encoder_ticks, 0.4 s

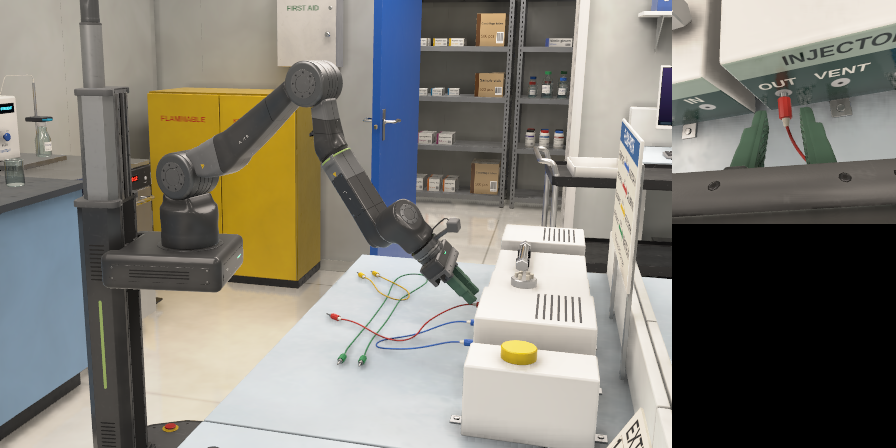R joints 22 64 79 -71 -17 -111, 756 -244 75, 71 1 -71, -18 -96 -20, 28. Torso joints 481. Base. Camera 637 -1873 598, -10 97 -22, 99 11 1
2303,2775,2950,1244,1852,784,28,481,0,0,2048

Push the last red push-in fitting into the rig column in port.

2287,2722,2995,1097,1993,1059,28,481,0,0,2048
